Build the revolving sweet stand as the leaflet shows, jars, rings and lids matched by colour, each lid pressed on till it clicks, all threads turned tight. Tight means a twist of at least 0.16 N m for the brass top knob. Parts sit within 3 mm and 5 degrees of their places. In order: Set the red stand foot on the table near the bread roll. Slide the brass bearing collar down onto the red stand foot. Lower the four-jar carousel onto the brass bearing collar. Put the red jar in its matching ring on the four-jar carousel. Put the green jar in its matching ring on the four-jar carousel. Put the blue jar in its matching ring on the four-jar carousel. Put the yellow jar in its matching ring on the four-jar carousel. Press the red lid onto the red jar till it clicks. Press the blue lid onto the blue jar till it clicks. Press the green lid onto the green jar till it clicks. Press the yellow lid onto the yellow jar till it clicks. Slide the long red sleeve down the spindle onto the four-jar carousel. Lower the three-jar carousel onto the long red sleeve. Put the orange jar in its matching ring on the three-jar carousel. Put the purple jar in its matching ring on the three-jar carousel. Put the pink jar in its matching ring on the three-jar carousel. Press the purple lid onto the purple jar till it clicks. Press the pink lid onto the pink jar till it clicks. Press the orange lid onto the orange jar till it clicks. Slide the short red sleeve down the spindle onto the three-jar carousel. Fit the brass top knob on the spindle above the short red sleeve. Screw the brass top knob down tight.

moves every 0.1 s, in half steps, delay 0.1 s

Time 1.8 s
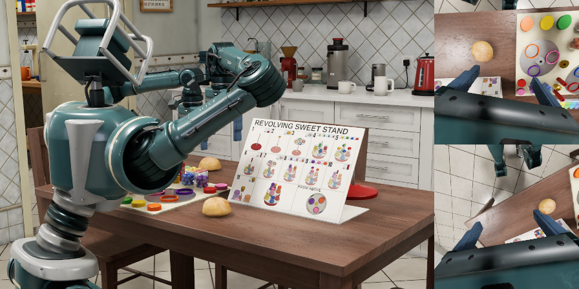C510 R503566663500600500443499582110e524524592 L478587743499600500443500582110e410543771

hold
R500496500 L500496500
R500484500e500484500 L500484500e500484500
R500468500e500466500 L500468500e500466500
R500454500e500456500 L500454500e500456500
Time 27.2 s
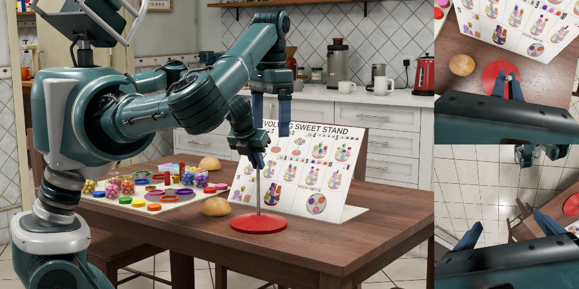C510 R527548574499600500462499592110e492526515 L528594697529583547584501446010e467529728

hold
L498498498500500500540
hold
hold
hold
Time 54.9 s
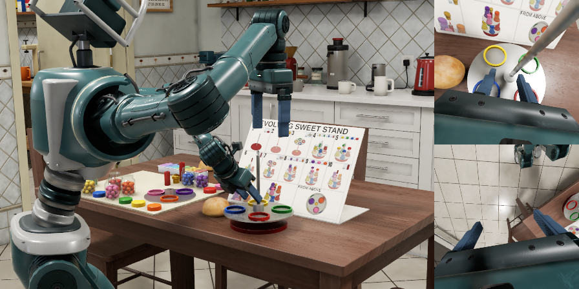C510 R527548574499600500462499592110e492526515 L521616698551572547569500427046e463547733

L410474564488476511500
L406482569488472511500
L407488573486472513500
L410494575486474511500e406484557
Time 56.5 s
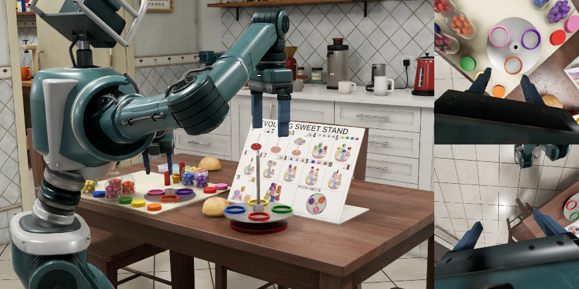C510 R527548574499600500462499592110e492526515 L447611757502597525600500492064e373542754

L418506573484474499500e436512461
L418506573484474499500e447510464
L417506571484474499500e459508470
L417504571483474497500e470508476
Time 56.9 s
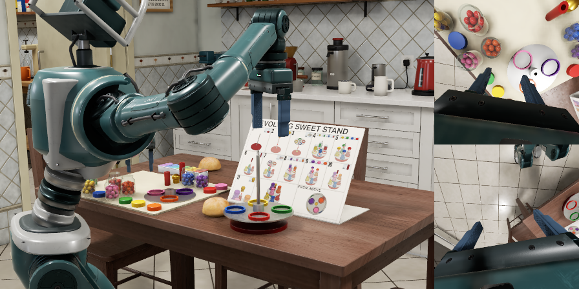C510 R527548574499600500462499592110e492526515 L429613772499599512599500511064e359545745

L419502569485478497500e477508480
L422500566489482498500
L437500550494488499500
L458498534
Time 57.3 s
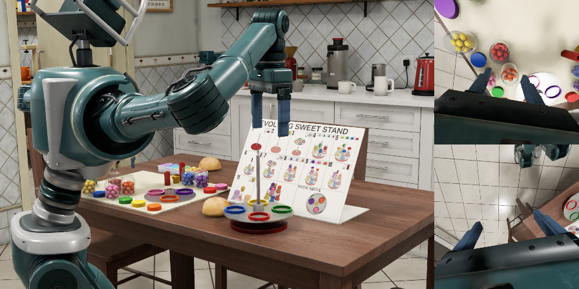C510 R527548574499600500462499592110e492526515 L411613787500600501596500527064e353546741

L477500517
L491500508
hold
hold
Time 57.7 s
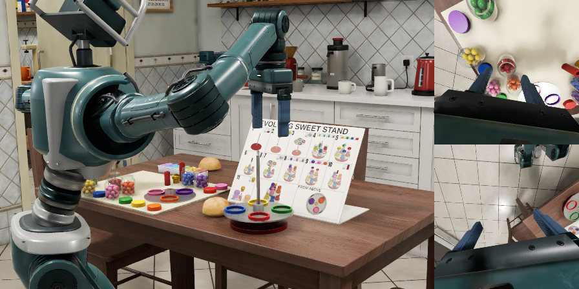C510 R527548574499600500462499592110e492526515 L405613791501600499596500529064e352546740

L500522498
L502544498
L502556498
L502556500e510506508
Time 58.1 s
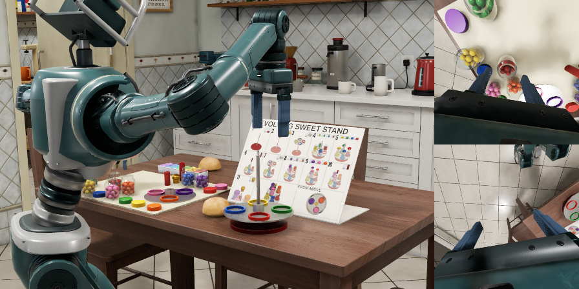C510 R527548574499600500462499592110e492526515 L405618791500600499596500529064e353546741

L500546500e510508508
L500534500
L500518500
hold
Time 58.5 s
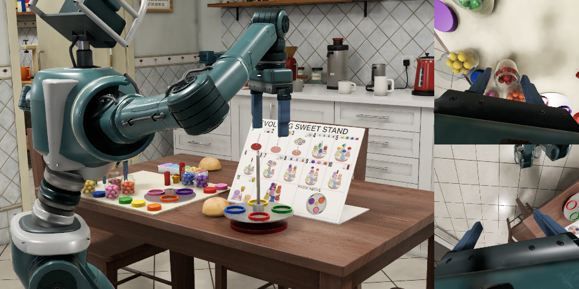C510 R527548574499600500462499592110e492526515 L405628791500600499596500529064e355547743

hold
L500500500500500502475
hold
L500500500500500500500
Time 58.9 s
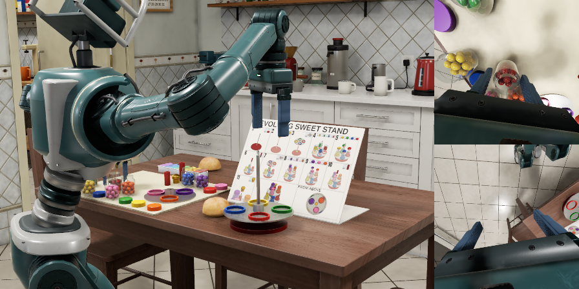C510 R527548574499600500462499592110e492526515 L406628791500600500596500529056e355547743

hold
hold
hold
L500496500
L500478500
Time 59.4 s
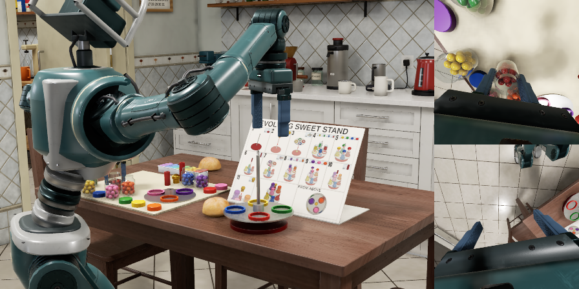C510 R527548574499600500462499592110e492526515 L405628791500600500596500529048e355547743

L502456498
L505428495
L509406492e485500487
L517396484e487502488
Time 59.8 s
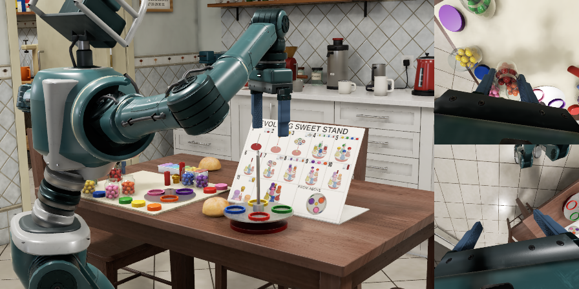C510 R527548574499600500462499592110e492526515 L406617791500600500596500529048e353546741

L529398473e500500500
L544412458
L557428443
L567450430
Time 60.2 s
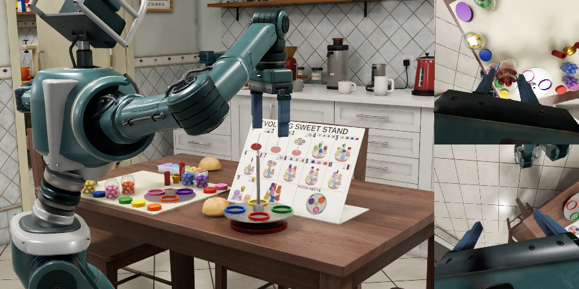C510 R527548574499600500462499592110e492526515 L413597784500600500596500529048e352546740

L573470423498498498500
L576484418e530496524
L576494416e539498528
L574500415500498500500e544492532
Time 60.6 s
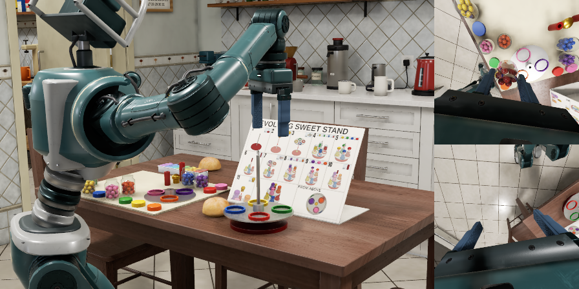C510 R527548574499600500462499592110e493526515 L429590767500600500595500530048e357544744

L574504415e554490533
L576506414
L576508414
L573510413498498498500
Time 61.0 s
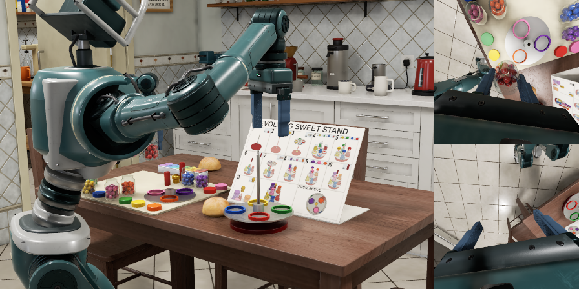C510 R527548574499600500462499592110e492526515 L445591749500600501595500531048e369542752

L574508415498498498500
L574506417
L576506416
L578504418498498500500
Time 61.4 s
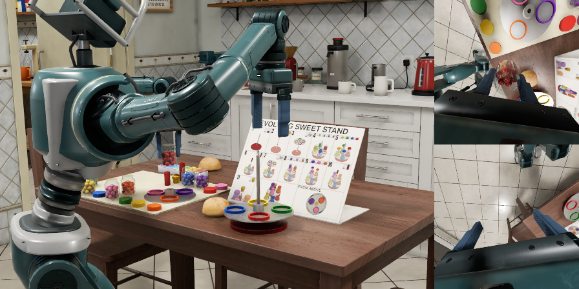C510 R527548574499600500462500592110e492526515 L461593731500600500595500532048e389539759

L578504418e621484503
L576504418500498498500e619480491
L579504420
L581504421
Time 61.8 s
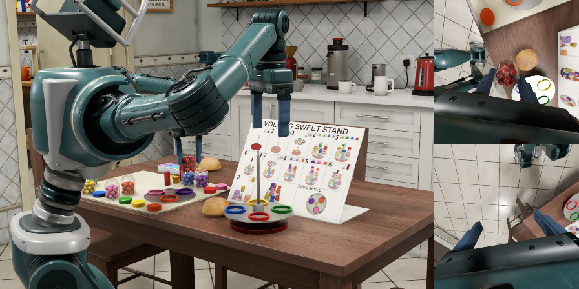C510 R527548574499600500462500592110e492526515 L478594714500600500594500533048e415536760

L582504425
L584504427500498500500
L587506428
L589510430e592500441
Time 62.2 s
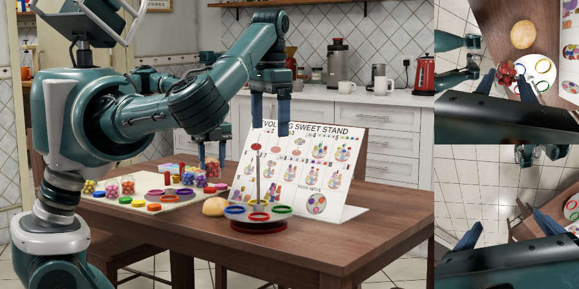C510 R527548574500600500462500592110e492526515 L496595698499600500594501534048e440535752

L590514436e588502432
L592520441500498498500e579512430
L589532446e569522430
L577546457e554524437
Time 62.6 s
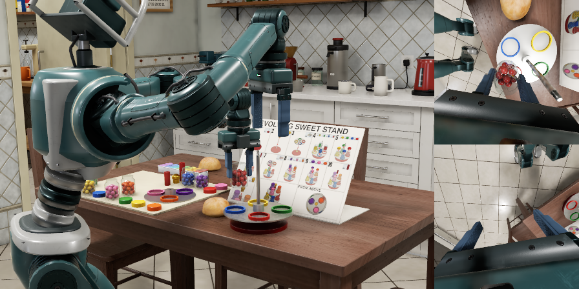C510 R527548574500600500462500592110e492526515 L515599684499600500594501535048e460536737

L560556473
L536554486
L516544497
L506524501
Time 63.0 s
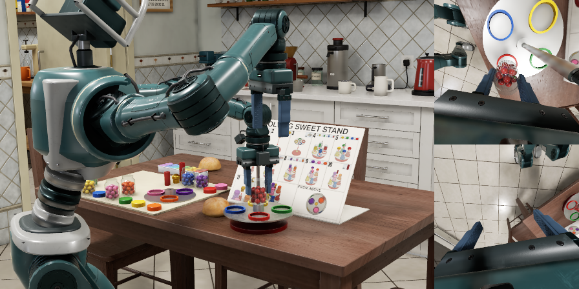C510 R527548574499600500462499592110e492526515 L526610679500600500594500535048e469542726

L500508502
L500500502
hold
L500502502
L498512500
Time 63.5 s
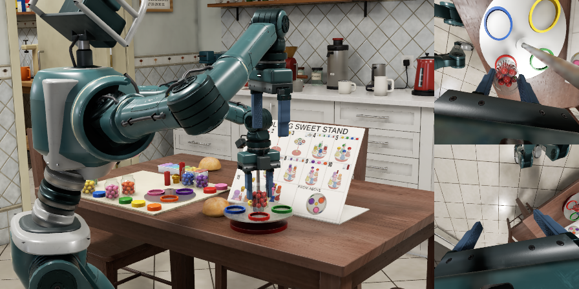C510 R527548574499600500462499592110e492526515 L527612679500600500594500535048e470544725

L498522498
L498526498
L498522498
L500518500
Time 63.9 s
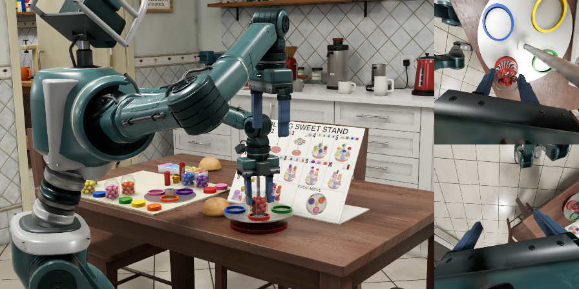C510 R527548574499600500462499592110e492526515 L526617679500600500594500535048e470546725

L500516500
L500510500
L500504500
hold
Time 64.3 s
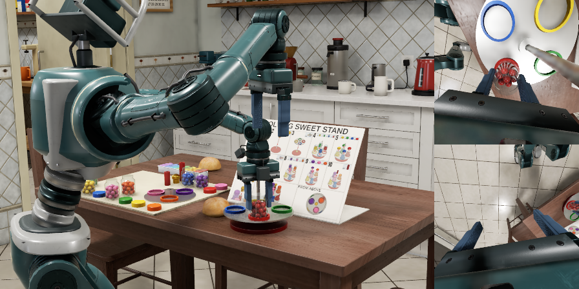C510 R527548574499600500462499592110e492526515 L526619679500600500594500535048e470548725

hold
L500502500500500500516
hold
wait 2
L500488500
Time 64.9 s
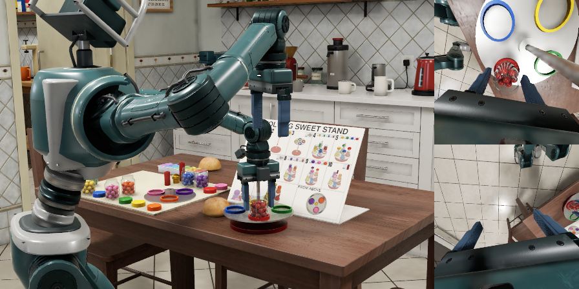C510 R527548574499600500462499592110e492526515 L526620679500600500594500535064e470548724

L500470500
L493446504
L479428509e485456526
Re500500500 L461420519e474450540
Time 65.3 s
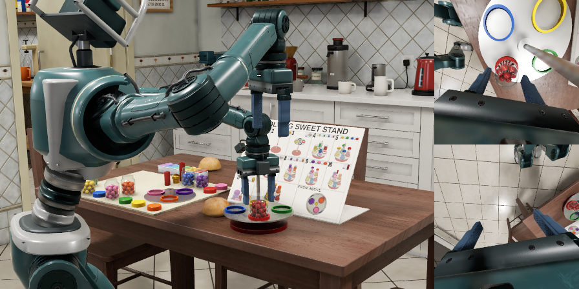C510 R527548574499600500462499592110e492526515 L526614679500600500594500535064e469545726

L441426531e460456552
L427440540e444466563
L416454547e433476568
L411466554500498502500e426482565
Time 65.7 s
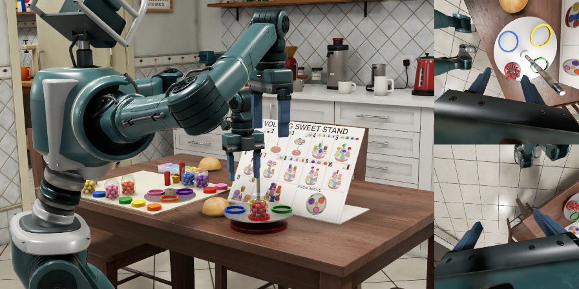C510 R527548574499600500462499592110e492526515 L514598685501600500594499535064e461536736

L410478558e416488565
L409486563498496502500e409496561
L412492566498494500500e401498554
L414498568500494500500
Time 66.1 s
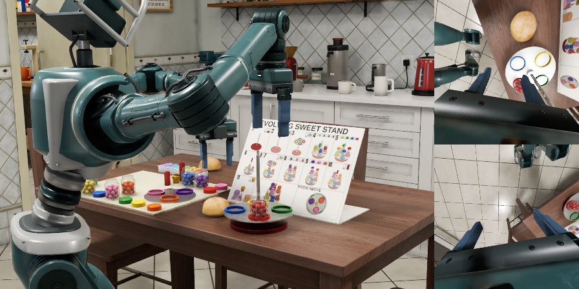C510 R527548574499600501462499592110e492526515 L495592697500600500593500537064e443533750

L415504569500494502500
L418508573500494502500
L420510575500494502500
L422512576500494502500
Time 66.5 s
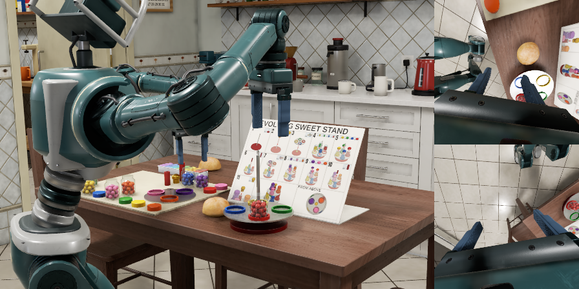C510 R527548574499600500462499592110e493526515 L477593711501600500591500541064e419535759

L424514576500494502500
L425518578500494502500
L425518580502494500500
L427518579502494500500
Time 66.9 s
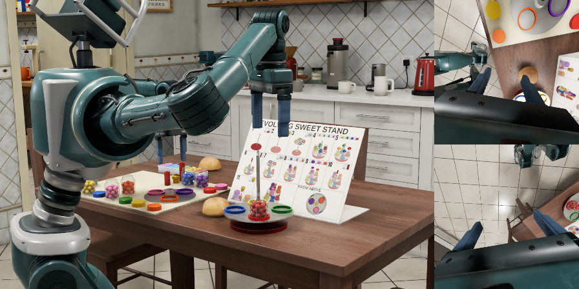C510 R527548574499600501462499592110e493526515 L460596727500600499589500545064e392539760

L429520581500492502500
L430520583500492502500
L430520583502494500500e419510458
L430520583502494500500e430510458
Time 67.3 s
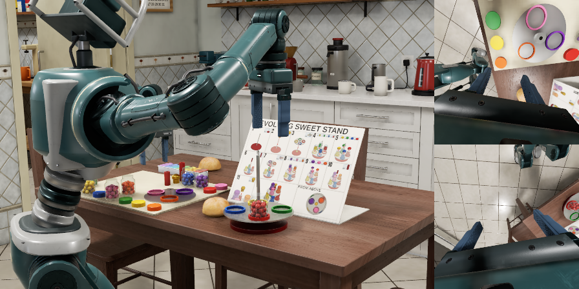C510 R527548574499600500462499592110e492526515 L444600744500600499587500550064e370542753

L432522582500494500500e443512461
L432522582500494502500
L432522582502494502500
L430520583502494502500
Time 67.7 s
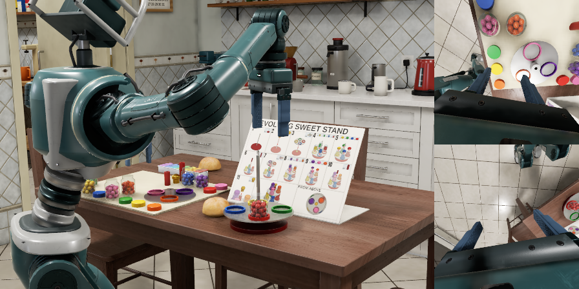C510 R527548574499600500462499592110e492526515 L429605762500600499585500553064e357544744

L430518583502494500500e477506478
L430518583500494500500
L430518583500494500500
L427516581502492502500
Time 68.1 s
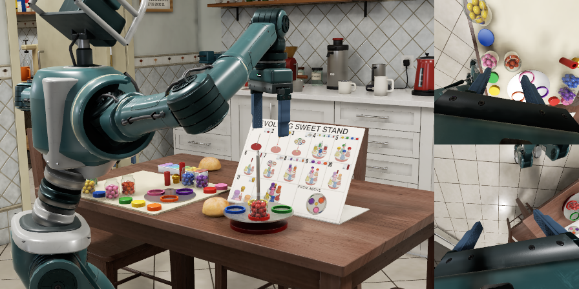C510 R527548574499600500462499592110e492526515 L414609779500600499582500557064e352544740

L427514579502492502500e500504500
L425512580502494500500e502508502
L425510578500494500500e510504510
L426508573500494502500e515502513
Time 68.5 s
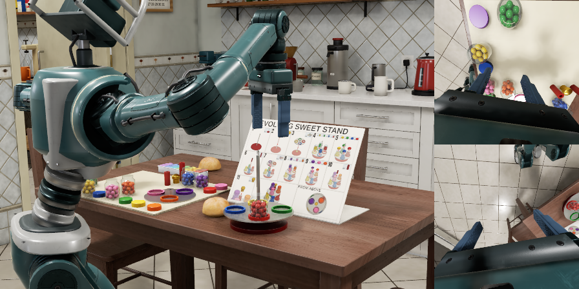C510 R527548574499600500462499592110e492526515 L398612796501600499579500561064e351545739

L429506569
L438502556502498502500
L455502538
L474500522
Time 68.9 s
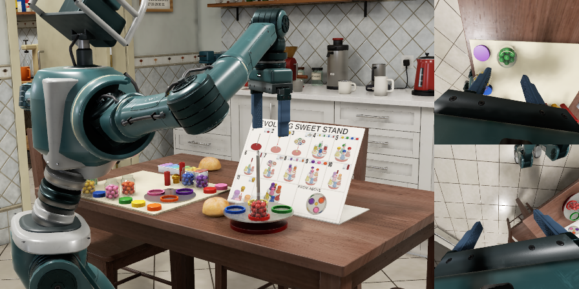C510 R527548574499600500462499592110e492526515 L383613810500600499577500564064e355545743

hold
hold
L500500500
hold
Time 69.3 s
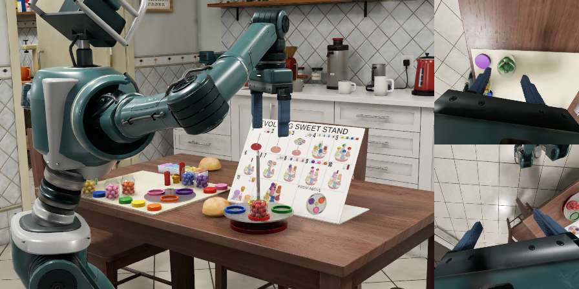C510 R527548574499600500462499592110e492526515 L380613813500600500577500564064e356545743

L500512500
L500530500
L502548500
L502558500
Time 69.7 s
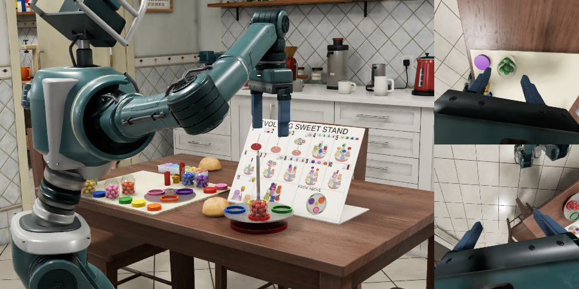C510 R527548574499600500462499592110e492526515 L379616813500600500577500564064e356545744

L500552500
L500538500
L500524500
hold
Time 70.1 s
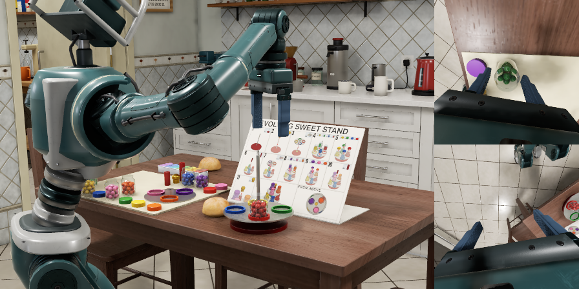C510 R527548574499600500462499592110e492526515 L380627813500600500577500564064e359546746

hold
L500500500
L500500500500500500475
L500500500
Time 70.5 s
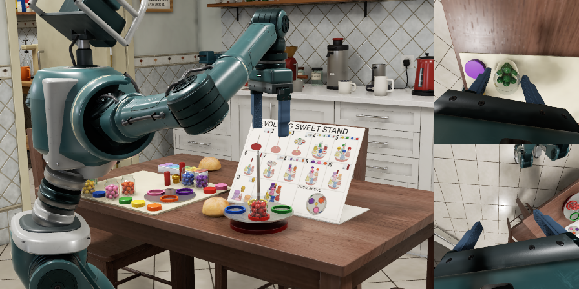C510 R527548574499600500462499592110e492526515 L380628813500600500577500564064e360546746

hold
hold
hold
hold
L502492500
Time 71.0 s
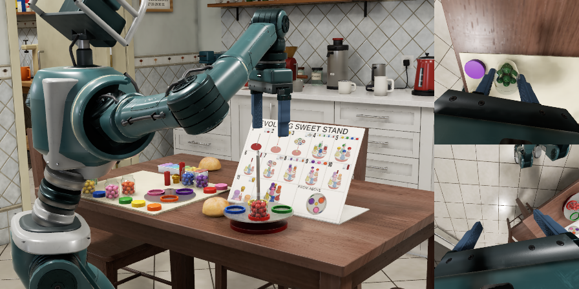C510 R527548574499600500462499592110e492526515 L380628813500600500577500564048e360546746

L505478497
L521468491
L545464482e488500490
L572466474
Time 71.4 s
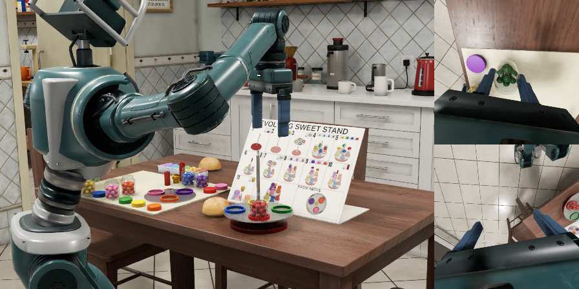C510 R527548574499600500462499592110e492526515 L383624811500600500577500564048e358545745

L589468468
L599470464
L600472462
L602474460500500498500
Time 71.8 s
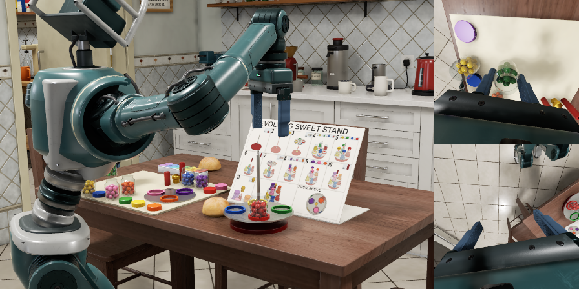C510 R527548574499600500462499592110e492526515 L402617805499600500577500564048e359544746

L600478460
L599478458
L599478458
L599480456
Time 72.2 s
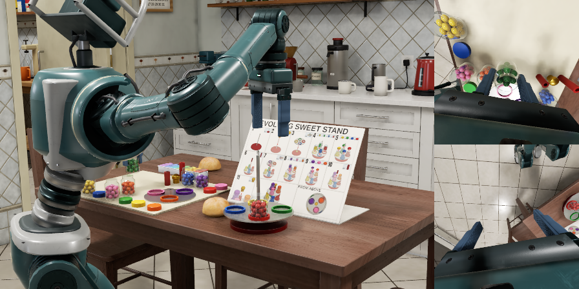C510 R527548574499600500462499592110e492526515 L423612796500600501577500564048e365543750

L599480454498498498500
L598480452
L596480453
L596482451
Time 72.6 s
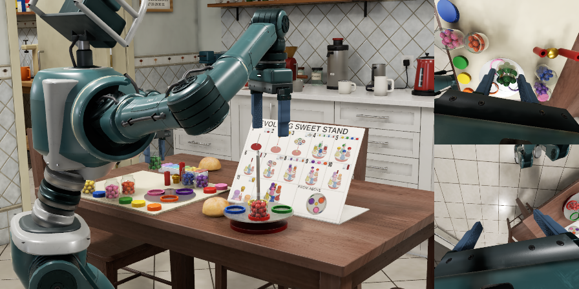C510 R527548574499600500462499592110e492526515 L444608787500600500576500564048e376542755

L595482449
Re500500500 L595482447500498500500e573484517
L593482447
L593480445
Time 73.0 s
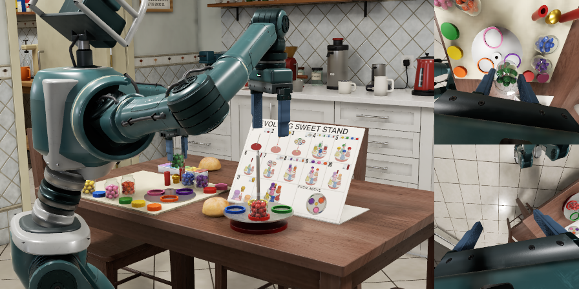C510 R527548574499600500462499592110e493526515 L465604776499600500576500565048e391540759

L590482442
L589482440500498498500
L589484438
L589484436e583482488
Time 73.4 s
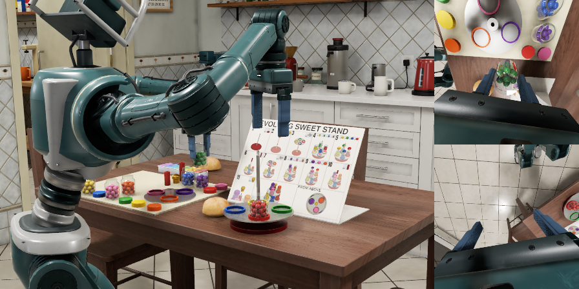C510 R527548574499600500462499592110e493526515 L484600764500600500575500566048e408537761

L587484436
L584482433500498500500
L581484429
L580484425
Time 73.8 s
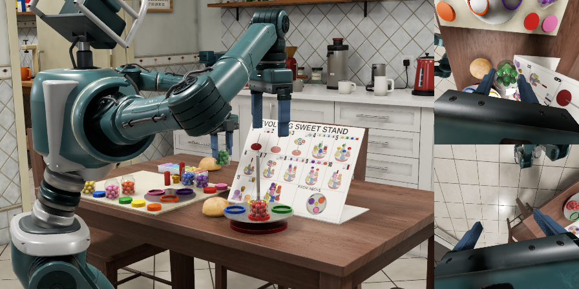C510 R527548574499600500462499592110e493527515 L503597750499600500575500566048e427534757

L578486426
L575488422500498498500e581488456
L573490419
L570492417
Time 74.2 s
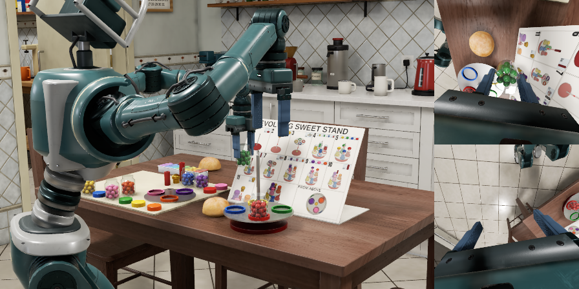C510 R527548574499600500462499592110e493526515 L519594734500600500574500567048e445533749

L567496414
L563502413500498500500
L560508409e563506431
L552520411e559510430
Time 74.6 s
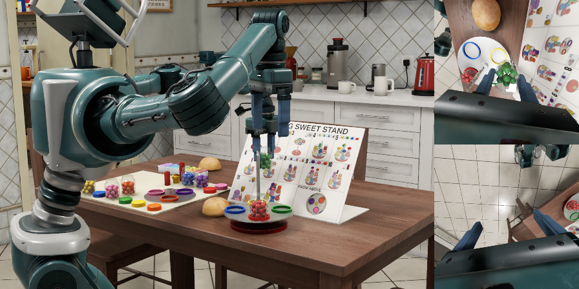C510 R527548574499600500462499592110e493526515 L534594715499600500573501568048e460533736

L543534415e549518434
L532552428500498498500e539526445
L521564446
L511564467
